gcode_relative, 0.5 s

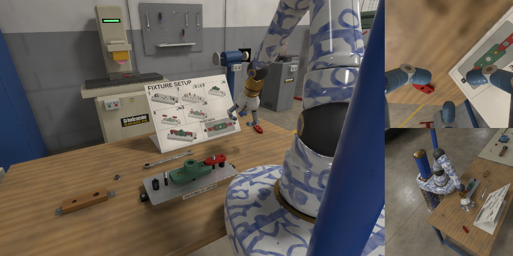R 502 -164 110, 41 -13 -90, 91 13 39, 50, tips 0 -33 134, 28 17 134, -29 17 134. Base. Camera -141 382 449, 82 -39 -41, -44 -90 -4

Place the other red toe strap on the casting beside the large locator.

G91 G1 X50.9 Y-104.4 Z-38.8 A-0.5 B19.6 C43.3 S49.7
